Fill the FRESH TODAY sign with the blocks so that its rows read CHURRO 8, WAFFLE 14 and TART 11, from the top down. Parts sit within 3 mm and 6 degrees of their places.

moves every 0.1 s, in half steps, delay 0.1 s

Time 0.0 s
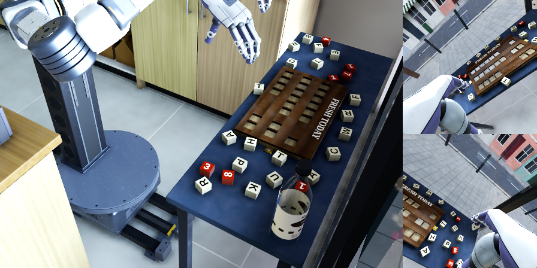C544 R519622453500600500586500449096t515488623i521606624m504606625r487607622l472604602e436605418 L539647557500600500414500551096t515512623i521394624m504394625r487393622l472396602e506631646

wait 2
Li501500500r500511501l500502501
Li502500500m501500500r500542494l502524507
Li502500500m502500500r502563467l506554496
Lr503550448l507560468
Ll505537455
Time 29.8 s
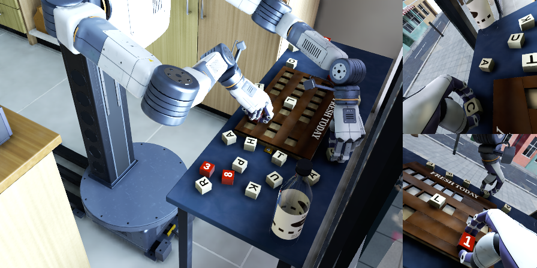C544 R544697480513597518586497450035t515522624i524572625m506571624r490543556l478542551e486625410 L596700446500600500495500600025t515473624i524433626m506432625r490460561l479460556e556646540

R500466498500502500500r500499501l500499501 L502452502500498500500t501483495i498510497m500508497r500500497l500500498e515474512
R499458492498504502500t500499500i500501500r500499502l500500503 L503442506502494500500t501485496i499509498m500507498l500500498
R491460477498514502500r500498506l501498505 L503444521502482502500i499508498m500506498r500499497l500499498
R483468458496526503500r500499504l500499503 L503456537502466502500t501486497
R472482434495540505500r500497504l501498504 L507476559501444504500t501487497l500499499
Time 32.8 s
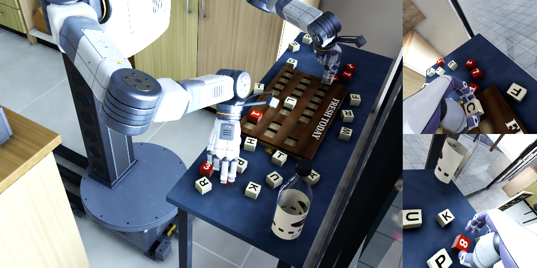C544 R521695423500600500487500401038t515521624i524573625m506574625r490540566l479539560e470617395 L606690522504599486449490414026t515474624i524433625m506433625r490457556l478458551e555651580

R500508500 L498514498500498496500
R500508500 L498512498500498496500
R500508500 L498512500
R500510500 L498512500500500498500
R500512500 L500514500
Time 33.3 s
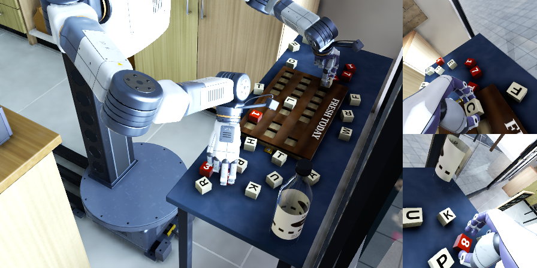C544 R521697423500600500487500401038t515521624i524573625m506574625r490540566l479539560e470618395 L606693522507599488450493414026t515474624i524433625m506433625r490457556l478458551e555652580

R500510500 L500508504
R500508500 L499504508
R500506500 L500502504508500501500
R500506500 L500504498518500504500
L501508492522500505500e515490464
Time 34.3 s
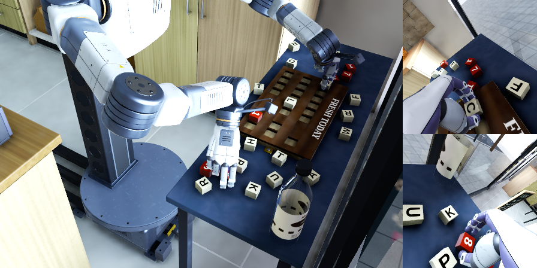C544 R521700423500600500487500401038t515521624i524573625m506574625r490540566l479539560e470620396 L606696522504600501450503413026t515474624i524433625m506433625r490457556l478458551e556651574

Rt500504500i500496500m500495500 Lt501490498i499505499m500504499
Lt500497500i500502500m500501500
Rt500504500i500496500m500495500 Lt500501500i500499500m500499500
Rt500504500i500496500m500496500 Lt500503500i500497500m500497500
Ri500496500 Lt500505500i500495500m500495500
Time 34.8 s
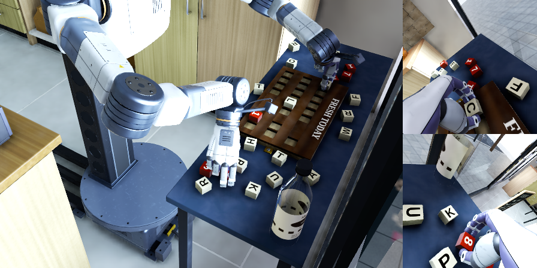C544 R521700423500600500487500401030t516524624i524569625m506569625r490540566l479539560e470620396 L606696522504600501450503413029t515475625i524432626m506431625r490457556l478458551e556651574

Rt500503499i500499500m500498499 Lt500505500i500495500m500495500r500502504l500502504
Rt500511497i499497499m500495498r500500498l500501498 Lt500503500m500497500r500501503l500501503
Rt501518495i499493498m500492497r500500497l501500497 Lr500502507l501502506
R500498500t501518495i499492498l501500497 Lr500500504l501500503
R500486500t501518495i499491498m500490497r500500497l501501497 L500492500r500500504l500500503e506488501
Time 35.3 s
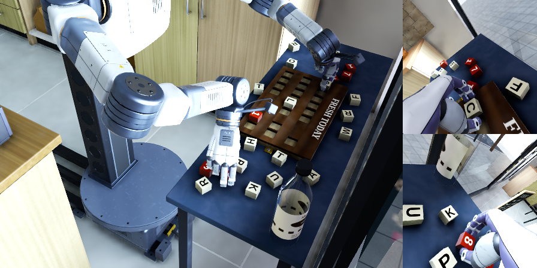C544 R521700423500600500487500401026t516527624i523568625m506567625r490540563l479539557e470620396 L606697522504600501450503413039t515480625i524426626m506426625r490459561l478460556e556651574

R500470500r500500497l501500497 L500480500r500500502l500500502e514472504
R502452500500502500500r500500497l500500498 L500468500500502500500r500500502e517460508
R504442502500508500500r500500497l500500498e506458501 L502462498500508500500e517458510
R509446507500522502500e522446515 L507464495500524500500r500501501l501500501e512466518
R518458514500538502500t501517496r500501498l500501498e543442530 L513472494500540502500r500501501e506472529
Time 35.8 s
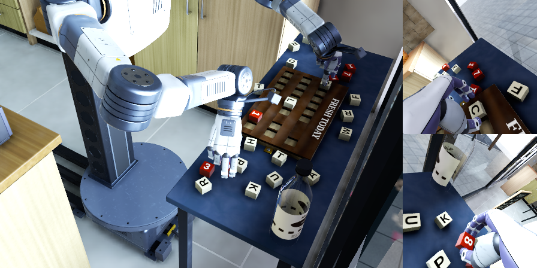C544 R522690423500600501483501401026t515527624i523567625m507567625r491540559l479540554e470615395 L607690521505600501447503415039t515480625i524426626m506426625r490459565l478460558e559644576

R528478520502558502500e557452545 L517486490500562502500e501476542
R535490525502574500500e563464556 L522494487500580502500r500500501l500501501e495476556
R539498527504586500500t501516496i499493498m499492497r499501499l500501499e558492554 L524500485500590500500e490476563
R541500529504588500500t501514496e552506551 L526498485500594500500
R541502529504590500500i500494498m500493497r499501499l500501499e543512546 L526500483500596502500
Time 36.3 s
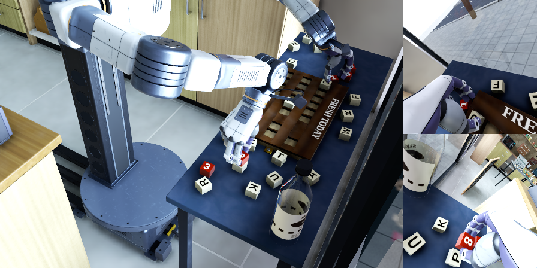C544 R529686429500600502432502427026t515526624i523567625m506567625r490541557l478541552e483605406 L611688518503600499408502461039t515480625i524426626m506426625r490460566l478461560e559638586

R539500529504588500500t501513497i500494499r500501499e535520539 L524498483500596502500
R539500529504588499500e523526527 L526500483500596500500
R539500527504588499500t501515496r500501499 L526500483500594500500
R537500527502586496500i499494498 L524500483500592500500
R535500525502580496500t501514497m499493498 L524500485500586502500e504480502
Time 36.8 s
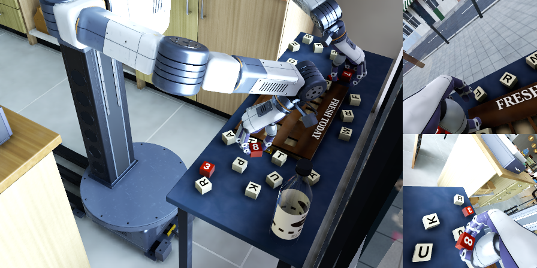C544 R539686436503600504400503495026t515526624i524567625m507567625r490543556l478542551e491610415 L617688514500600499409501541039t515480625i524426626m506426625r490460566l478461560e557633598

R533500524502576496500t501513497 L524500485498582500500e509484489
R533500524502572498500 L524500485498578500500
R531502524500572498500 L522504485498576500500
R533500524500574496500 L524510485500578498500
R533500524500574496500 L522518487500580498500
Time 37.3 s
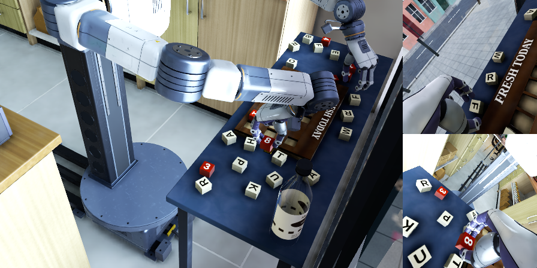C544 R548686442507600501418505557026t515526624i524567625m506567625r490543556l478542551e492615416 L623688510499600499455500590039t515480625i524426626m506426625r490460566l478461560e559631594

R535500525500578496500 L520524486500578498500
R537500529500586496500 L520526486500572498500
R539500529499590496500 L513524490500554498500
R540500531499590496500 L509518493500534498500
R540504531499588496500 L504510500
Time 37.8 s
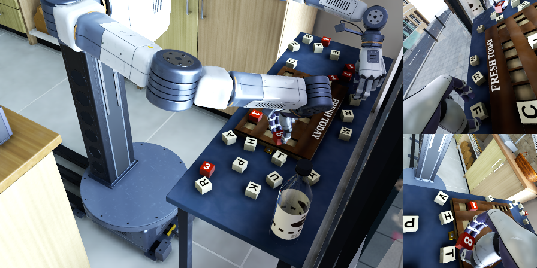C544 R558686449508599494476508597026t515526624i524567625m506567625r490543556l478542551e488616411 L627694507500600499511501599039t515480625i524426626m506426625r490460566l478461560e563635571

R540510533497588496500 L502504502502504500500
R535514527497580496500
R531514524499570496500t501514496
R522514515498550498500
R515510510498532498500
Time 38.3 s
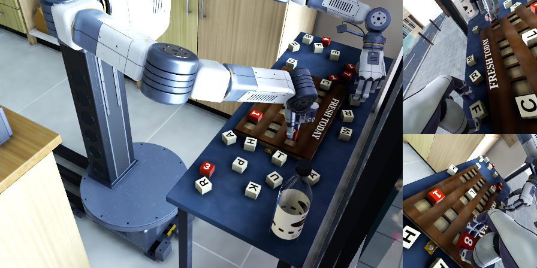C544 R566689455504599488542509590026t516526624i524567625m506567625r490543556l478542551e486611409 L627695507500600500515500599039t515480625i524426626m506426625r490460566l478461560e563635567

R505506505
R502502502500504500500t501515496i499493498m500492497
R500502500500500500500
R500500500
Rt502516496
R500502500 L500502500
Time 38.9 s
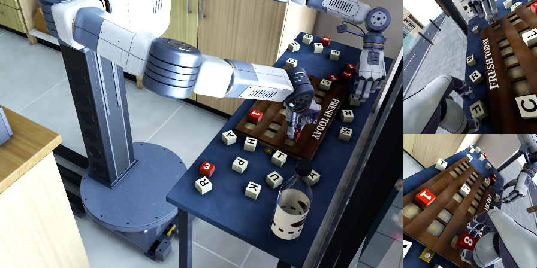C544 R568690456504599487551510586026t516527624i523567625m506567625r490543556l478542551e487608410 L628695507500600500515500599039t515480625i524426626m506426625r490460566l478461560e564635567

R498506500 L500504500
R498512500500498500500 L500506498
R500512500498496500500 L500508498498502500500
R500512500 L500508500
R500512500498498498500 L500508502
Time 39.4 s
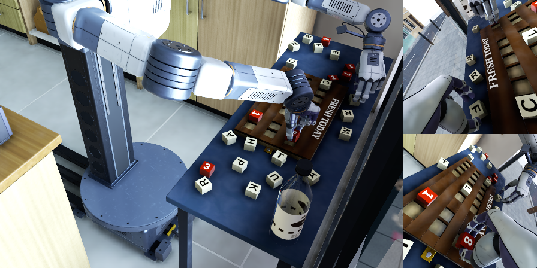C544 R568692456504599487550510586026t516527624i523568625m506567625r490543556l478542551e488610410 L628696507500600500515500599039t515480625i524426626m506426625r490460566l478461560e563635566

R498514500500498498500 L500510502
R500512500 L498512500
R500510502 L498512500
R499506506 L500508500
R499504508504500502500 L502506500
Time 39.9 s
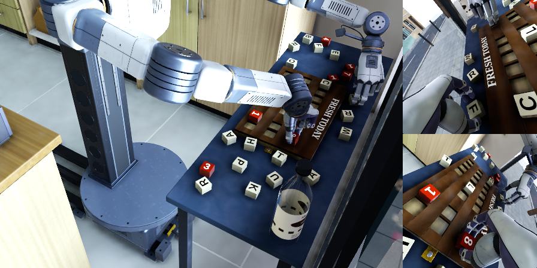C544 R568695456505599486548510587026t516527624i523568625m506567625r490543556l478542551e488611411 L627698507500600499515501599039t515480625i524426626m506426625r490460566l478461560e563636565

R500502502512500503500t500516496 L500506500
R501506494520500504500 L500506500
R501510492520500504500 L500506500
R503510494514500504500
R500508496
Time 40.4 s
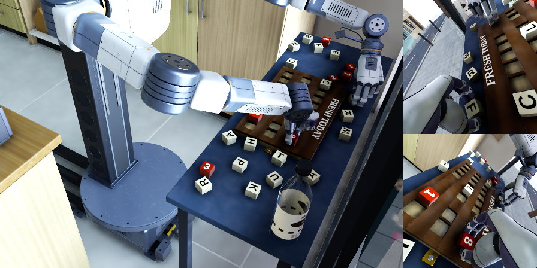C544 R567696456502600496548502588026t515526624i523567625m506567625r490543556l478542551e486618409 L628700507500600500515500599039t515480625i524426626m506426625r490460566l478461560e563637564

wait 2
R500502498
hold
Rt501508498i500496499m500495498 Lt500494500i500506500m500504501
Rt500501500i500499500m500499500
Rt500498500i500502500m500502500 Lt500494500i500506500m500505500
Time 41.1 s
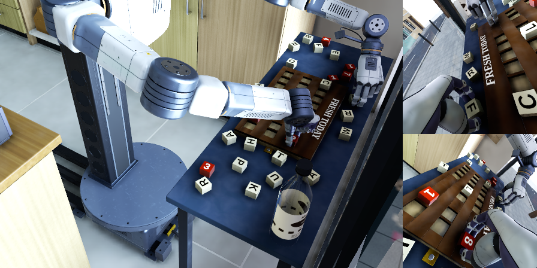C544 R568697456502600499548500588026t515527624i523568625m506567625r490543556l478542551e486620409 L627700507500600499515501599036t515479625i524428626m506427625r490460566l478461560e563637564

Rt500496500i500504500m500504500 Lt500498499i499502499m500502499
Rt500496500i500504500m500504500 Lt501492498i499505499m500504498r500500499l500500499
Lt502484496i499508498m500507498r500500497l501500497
Rt500497500i500499500 Lt502480494i499510497m499509497
Rt500497500i500499500 Lr500500497l501499497
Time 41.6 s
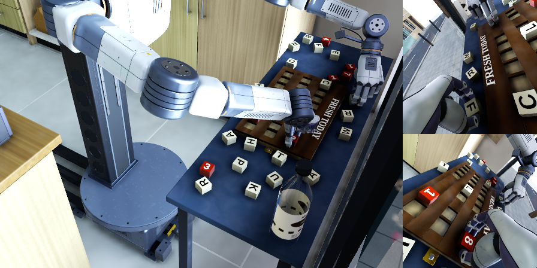C544 R568697456501600499548500588034t515523624i524572625m506572625r490543556l478542551e486620409 L627700507500600499515501599026t515474624i524433625m507432625r490460565l479461559e563637564

R500496500 L500494500i499510497r500500497l501499497
R500488500t500498500 L500482500t501482495m500509497r500500497
R500474500m500501500r500499502l500499501 L500464500500498500500r500500497l500500498
R500462500500496500500i500501500r500499504l501498503 L498446502500496500500r500500497l500500498
R496460498500488500500l501498506 L494442503502486500500e501476553
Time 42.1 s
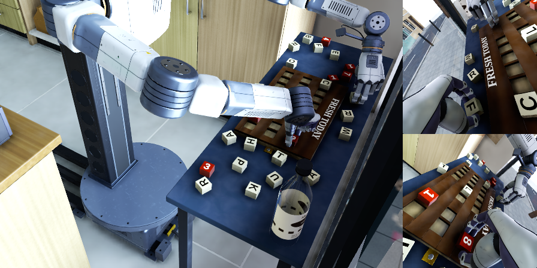C544 R568695456501600499548500588037t515520624i524571625m506572625r490542556l478542551e486618409 L628696507500600500515500599025t515473624i524433625m506432625r490460560l479460554e563636566

R491466491500472498500i500502500r500499506l500499503 L484450502502472500500t502483495i498510498m500508497r500499498l500499498e496480576
R488478482499452494500r500500504l500500502 L473468505502452502500e488486595
R483490476497434492500r500501503l500500502 L463486505501434504500t502484496i499509498r500499498
R479498473499426490500r500500502 L457496507501424504500t502485496m499507498r500499499l500499499
R477502473499422490500 L451500504500422504500t501485496
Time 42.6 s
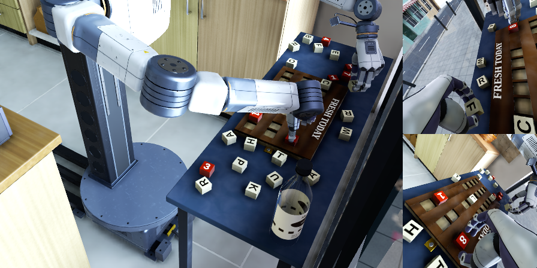C544 R565688453506600499520500598038t515520624i524573625m506573625r490541563l478540556e486618409 L623686508499600502484498599025t515473624i524433625m507432625r490459557l479459552e562632585

R479504471501424490500l500500502 L453498502500424504500t501486496i499508498r499499499
R481508471501424490500r500499501 L453498502499422506500r499499499
R480516469503424490500 L455500504499422506500t501487497r499499499
R481520471505424491500r500499501l501500501 L455502506499418506500m500506498
R481524471505428493500r500500501 L453500506500412504500
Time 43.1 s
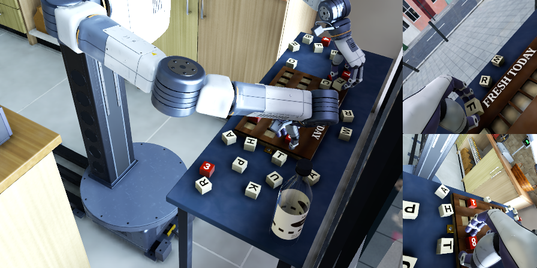C544 R560689446513599507456500590039t515520624i524573625m506573625r490540565l478540559e491623415 L611686509495600500427496568026t515473624i524433625m506432625r490458556l478458551e557628599

R485524476505440495500 L451498506498406504500
R490520483502458496500 L447500505498404504500i499507498
R495514491500476498500 L447502507498404504500
R498508498 L447502507498404504500
R500504500500498500500 L447502507498404504500
